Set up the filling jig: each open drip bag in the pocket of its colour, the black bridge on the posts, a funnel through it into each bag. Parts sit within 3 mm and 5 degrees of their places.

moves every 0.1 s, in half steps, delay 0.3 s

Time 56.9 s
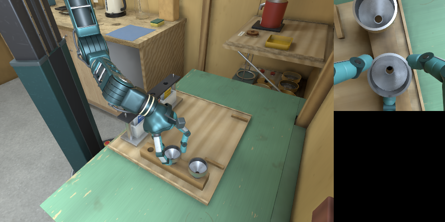C540 R501620343528591471406521473050t500466652i529517652m472516651e436567413

R497428521498494499500
R494436545496488495500
R491442569495486492500
R487446588495484492500
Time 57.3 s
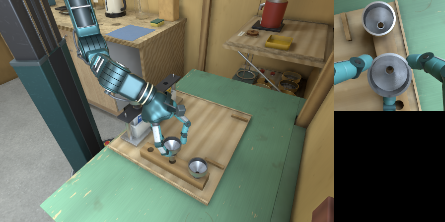C540 R501608343528591471406521473050t500466652i529517652m472516651e436567413

R484452597493482491500
R482458601494482490500
R479464602494482490500
R474470603493482491500
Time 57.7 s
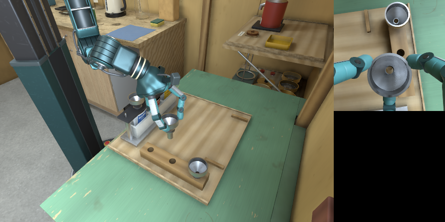C540 R499595356535589470410524463050t500466652i529517652m472516651e432570421

R469480603495482492500
R465488602495482492500
R458500598495484492500
R455510587496484491500
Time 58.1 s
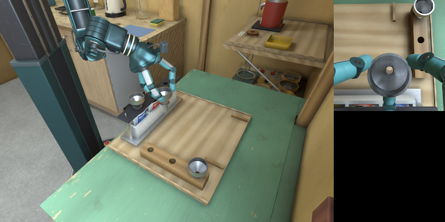C540 R494587378545584471417527451050t500467652i529517652m472516651e424573437

R460518567495486492500
R470520543496490495500
R484514519
R495506504
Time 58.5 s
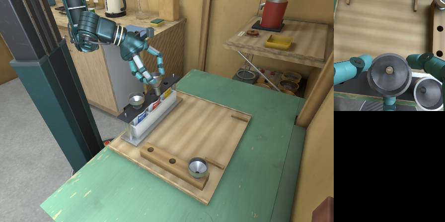C540 R486586398553580474426530440050t500467652i529517652m472516651e413571456

R499502497502500501500i484489493
hold
R500500500
R499504502
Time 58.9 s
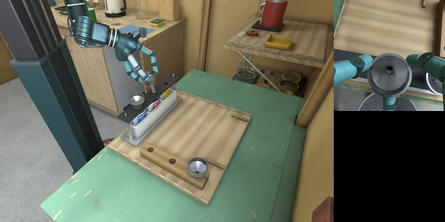C540 R482589404556579475429530436050t500467652i529517652m472516651e411569465

R496508502501500498500i484489494
R495510501499500497500i484489494
R495510501i484489494
R493508503502500501500i484489494
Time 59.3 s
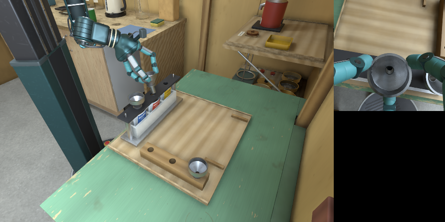C540 R481589404556579475429531436050t500466652i529517652m472516651e411569465

R495508501502500504500i484489494
R500506500503500507500i484489494
R507506497504500509500i484489494
R508506495505500512500i484489494
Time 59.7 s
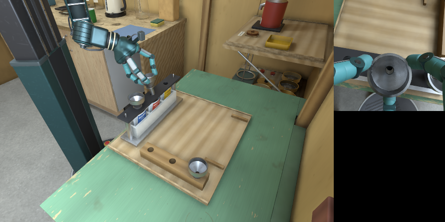C540 R480592405557578476429531437050t500466652i529517652m472516651e411569467

R508508495506500513500i484489494
R508508498506500513500i484489494
R508508498505500512500i484489494
R507508497506500510500i484489494
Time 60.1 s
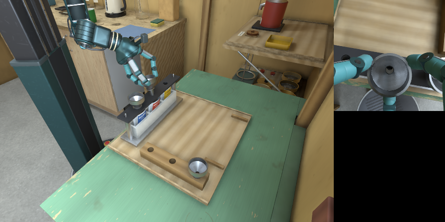C540 R481593404552582477428529437050t500466652i529517652m472516651e411570463

R505508499506500510500t500513496i484489494
R505510499504500509500i484489494
R505510499503500507500i484489494
R503510499502500504500i484489494
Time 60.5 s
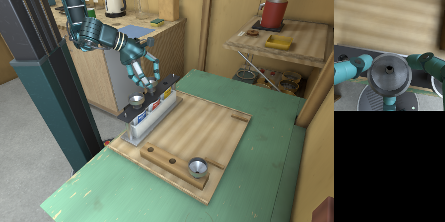C540 R482595403545587481425525438050t500466652i529517652m472516651e412571457

R501510498502500504500i484489494
R501510498i484489494
R502508501501500503500i484489494
Ri484489494
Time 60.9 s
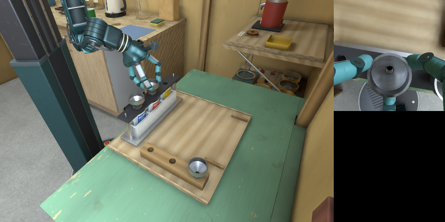C540 R483597403540590483424522439050t500467652i529517652m472516651e413572454

Ri484488494
Ri484488494
Rt500512496i485489494m513493496
R500502500t500506498i493495497m506497498
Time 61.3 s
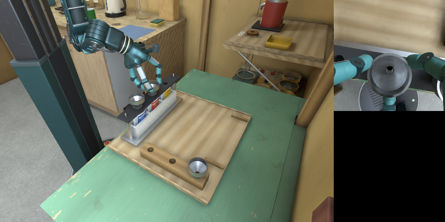C540 R483599403538591484423521439049t500467652i529517652m472516651e413572453

R500504500t500499500i500500501m500500501
R500502500i501500500m499500500
R500500500t500499500i501501500m498501500
R495490501t500498500i501501500
R491480504t500497500i502501500m497502500
R491474504t500491500i508504500m492505500
R495472501t500487501i511507500m488507501
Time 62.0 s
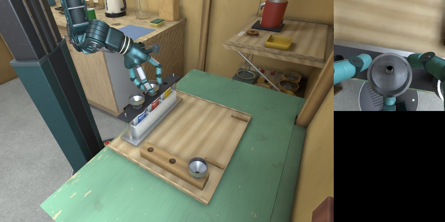C540 R483599403538591484424521439053t500465652i531518652m471517652e413572453

R498466499m489506501
R500460500t500494500
R506452490
R513446475500504500500
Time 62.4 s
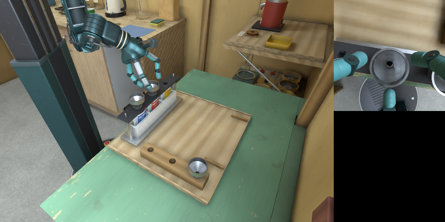C540 R482594404538591484423521439070t500456652i537522652m464521652e413572453

R525454450500506500500
R538474425500508500500
R545496408500508500500
R547512405500508500500
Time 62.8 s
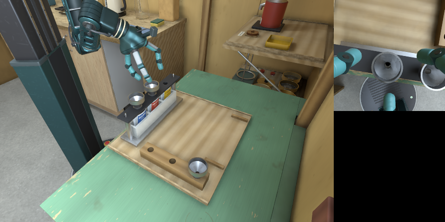C540 R483584402538591483423521440083t500450652i543525652m457525653e418573446

R546520407500510500500
R545526408500510500500
R544530410499508502500
R544534410497508501500
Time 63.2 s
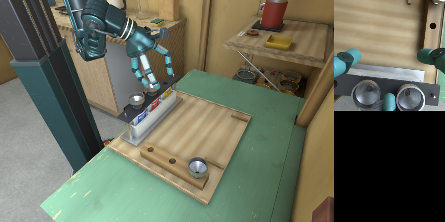C540 R492582384537591481420521444083t500450652i543525652m457525653e428572430

R543538412498510499500
R543542412498510499500
R543544412498510499500
R542546413498510499500
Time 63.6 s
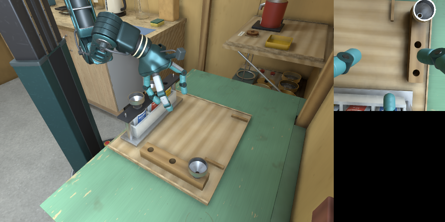C540 R501588365535591479416521450083t500450652i543525652m457525653e436569418

R540548417498508499500
R540550421497508501500
R532546435497508501500
R522538455498506499500
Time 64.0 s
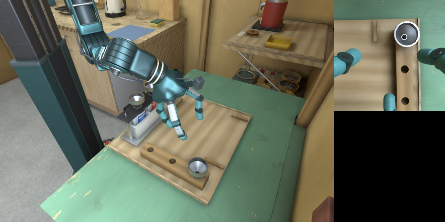C540 R511597346533591477413521456083t500450652i543525652m457525653e442563406

R511524474
hold
R500502500
hold
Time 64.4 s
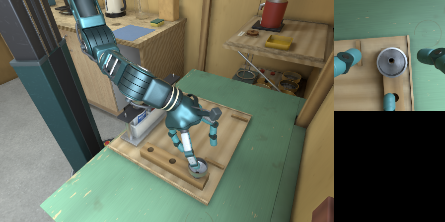C540 R518607332532591475411520460083t500450652i543525652m457525653e449555396

hold
hold
R500534500t500503500i497498500m503498500
R500562500t500509500i492496500m508496500
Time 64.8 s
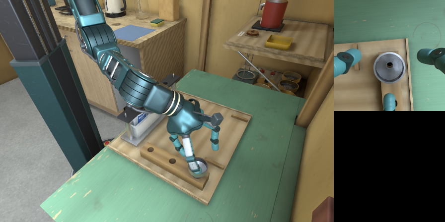C540 R518608331532591475411521460083t500450652i543525652m457525653e449554395

R500560500t500512500i490494500m510494500
R501538498t500512500i490494500m511494500
R500520500t500501500i498499500m502499500
R500506500t500506499i492495498m508495498
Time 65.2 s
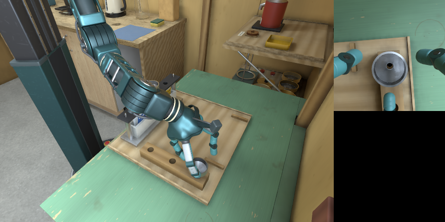C540 R518615331532591475411520460077t500453652i540523652m460523653e450553394

Rt500504500i497498500m504498500
Ri496498500
Rt500501500i497499500m503498500
Rt500507498i490494497m510494496
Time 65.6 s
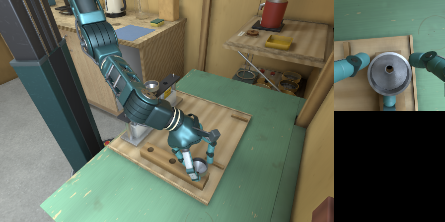C540 R518620331532591475411520460058t500462652i532519652m468518652e451552393

Rt500512496i483490494m517490493
Rt500513496i483490493m517490493
hold
hold
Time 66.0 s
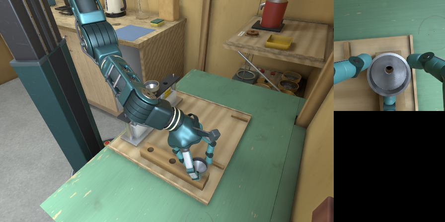C540 R518620331532591475411520460052t500465652i530517652m471517652e451552393

R500480500t500512496
R500458500
R500438500
R499430506
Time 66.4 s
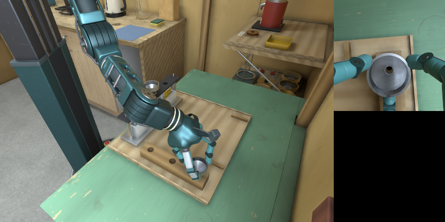C540 R518620331532591475411520460050t500466652i529517652m472516652e451552393

R495438532498494499500
R491454562498488496500
R487462588499484495500
R486462601500480493500
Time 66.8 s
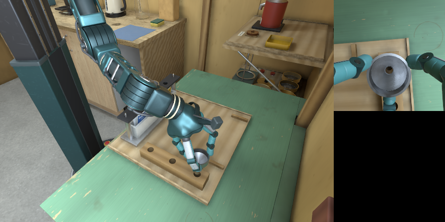C540 R518608331532591474411521460050t500466652i529517652m472516652e449554395

R483462606498478492500
R482466608498478492500
R481468607498480492500
R481470607498480492500
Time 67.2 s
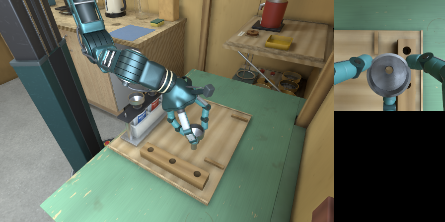C540 R516599348538589477416523451050t500466652i529517652m472516652e443563407

R480474609498480492500
R477476610497478493500
R474478610497478493500
R471480608498480492500
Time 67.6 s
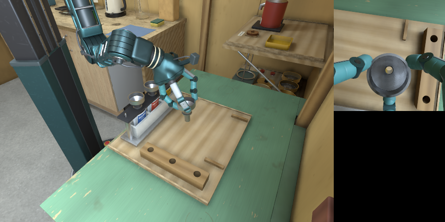C540 R512592370547586481426526438050t500466652i529517652m472516652e436570421

R469486607498480492500
R465492605498478492500
R459502601500478493500
R455510592500480493500
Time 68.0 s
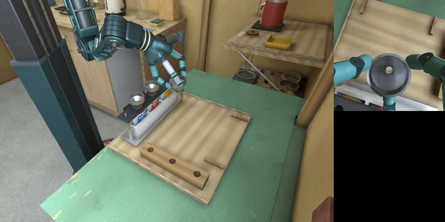C540 R506587394554583486437528427050t500466652i529517652m472516652e426573435

R460516572499486495500
R468516546500490496500
R483510520501494498500
R494506506
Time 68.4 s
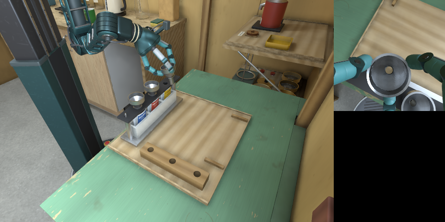C540 R498587415560580493451530418050t500466652i529517652m472516652e414573449

hold
hold
hold
R498504499
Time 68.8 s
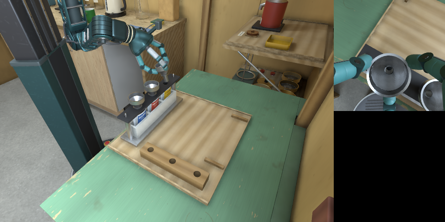C540 R493589422562579496455531416050t500466652i529517652m472516652e408571455

R496508500
R494510499501498498500
R494508499
R493508500501500503500
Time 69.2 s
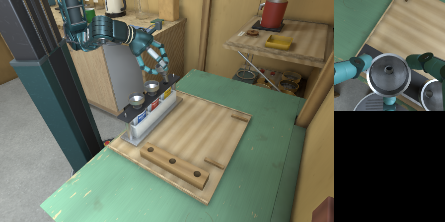C540 R493589422561579496455531416050t500466652i529517652m472516652e408571455

R495508501500500504500
R500508500500500507500
R505508499501500510500
R507508500502500513500
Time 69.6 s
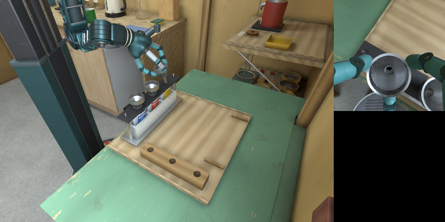C540 R492591421561579497456531416050t500466652i529517652m472516652e408571457

R507508500501500514500
R509508501501500514500
R509506501502500513500
R507508500502500513500
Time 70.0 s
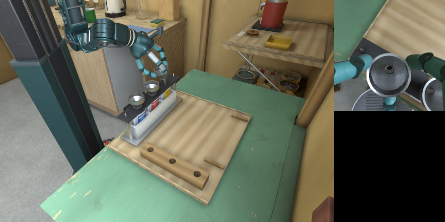C540 R493593421556583497454529416050t500466652i529517651m472516652e409571454

R507508500501500510500
R506510501501500510500
R504508500501500510500
R503510499
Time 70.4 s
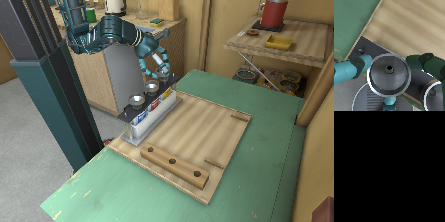C540 R494595421548588498451525416050t500466652i529517651m472516652e412572449

R503512499501500503500
R502512501501500503500m516492494
R502508501m516492494
R500502500499500502500m516492494
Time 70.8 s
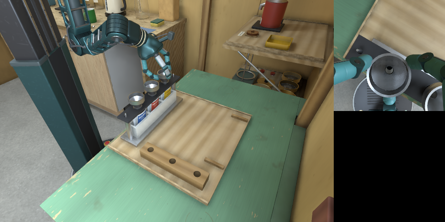C540 R495597421543590498450522416050t500466652i529517652m472516652e414573447

Rm516492494
R500502500m516492494
Rm516492494
Rt500506498i491495497m508496497
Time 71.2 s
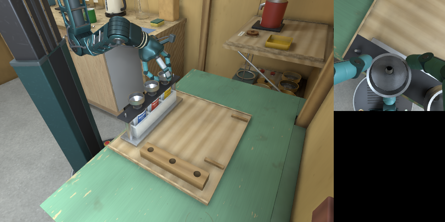C540 R496599421541591498449521416049t500466652i529517652m472516652e415573446

R500504500t500499500i499500500m500500501
Ri501500500m499500500
R500500500t500499500i501501500m499501500
R496490500t500498500i502501500m498501500
R490480501t500497500i502501500m497502500
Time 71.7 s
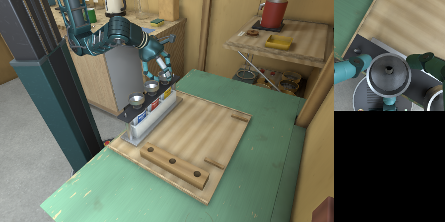C540 R496599421541591498449521416052t500465652i530517652m471517652e415573446

R488472500t500492500i507504500m492505500
R493468500t500487500i512507500m487507500
R500454500500500496500t500483500i515509500m484509500
R504434498500500488500t500482500i517510500m483510500
